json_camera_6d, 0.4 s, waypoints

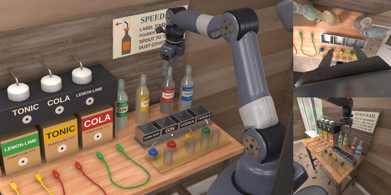R 92 -112 1765, -9 83 56, 52 -44 73, 67. Base. Camera 1125, 5 -84 -53
{"arm": {"position": [0.092, -0.112, 1.765], "rotation": [-0.850, -0.353, 0.391, 0.520, -0.439, 0.732], "gripper": 0.067}, "base": [0.000, 0.000, 0.000]}

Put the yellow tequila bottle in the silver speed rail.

{"arm": {"position": [-0.015, -0.126, 1.805], "rotation": [-0.880, -0.356, 0.315, 0.459, -0.464, 0.758], "gripper": 0.052}, "base": [0.000, 0.000, 0.000]}
